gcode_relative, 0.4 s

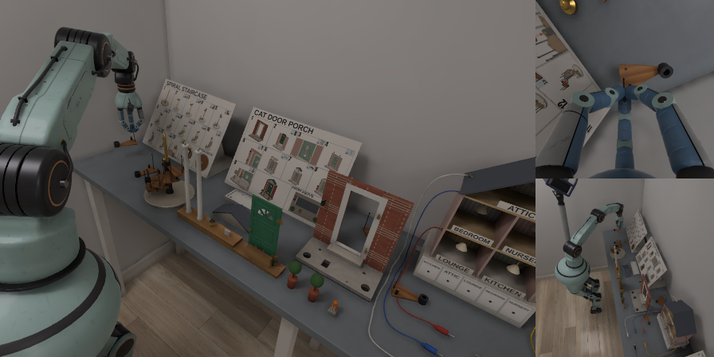R 473 468 921, 0 0 -100, -51 86 0, 0, tips 0 -8 146, 6 4 146, -7 4 146. Base. Camera -152 -559 1418, 73 44 -52, 57 -82 10

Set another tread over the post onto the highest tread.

G91 G1 X0.8 Y-3.4 Z6.1 A0.0 B0.0 C-0.5 S0.0
